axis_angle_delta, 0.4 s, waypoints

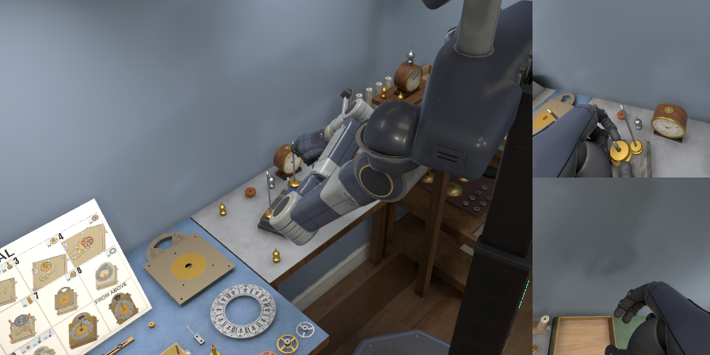R 347 -684 1212, 1 0 -100, 70 -72 1, 37, tips 15 21 124, 23 72 125, 6 73 125, -10 41 66, -22 39 59. L 423 -87 975, 20 -30 -93, -86 -52 -2, 16, tips 17 -25 107, 17 -67 108, 6 -45 62, -10 -43 56, -22 -41 51. Base. Camera -199 930 1889, 47 -61 -63, -82 -57 -7

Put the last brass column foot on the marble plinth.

right position: 0.0 0.0 0.0; gripper: 3.7; thumb: 0.0 0.0 0.0; index: 0.0 -0.1 0.0; middle: 0.0 -0.1 0.0; ring: 0.0 0.0 0.0; little: 0.0 0.0 0.0
left position: 0.0 0.1 -7.1; gripper: 0.1; thumb: 0.0 -0.7 -0.3; index: 0.1 0.8 -0.3; middle: 0.0 0.0 0.1; ring: 0.0 0.0 0.0; little: 0.0 0.0 0.0
base: 0.0 0.0 0.0
